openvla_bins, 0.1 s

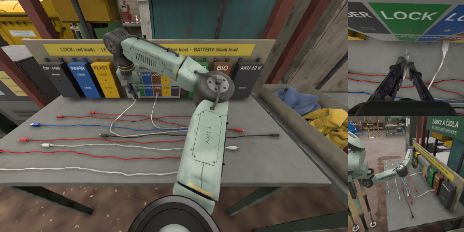R -195 -111 600, -1 59 81, 100 -1 2, 12. Base. Head 0 42. Camera 406, 0 -74 -67

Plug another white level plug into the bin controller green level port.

129 129 135 128 128 128 0 128 128 128 128 128
